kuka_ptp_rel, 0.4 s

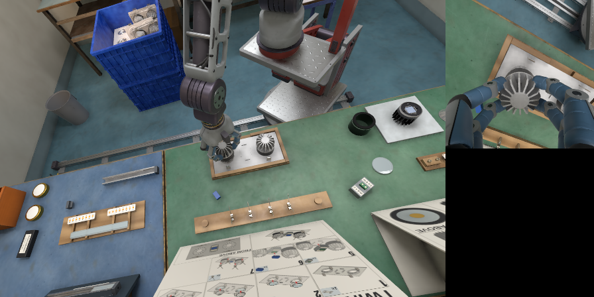R joints -15 32 116 0 33 -155, 758 124 81, -1 -1 -100, -99 17 0, 36, tips 18 -26 145, 18 26 145, -18 26 145, -18 -26 145. Torso joints 412. Base. Camera 926 407 655, -25 -43 -87, -66 73 -17

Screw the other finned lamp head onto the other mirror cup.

PTP_REL {A1 0.00, A2 1.88, A3 0.43, A4 -0.03, A5 -2.31, A6 0.04}
GRIP(21.0)
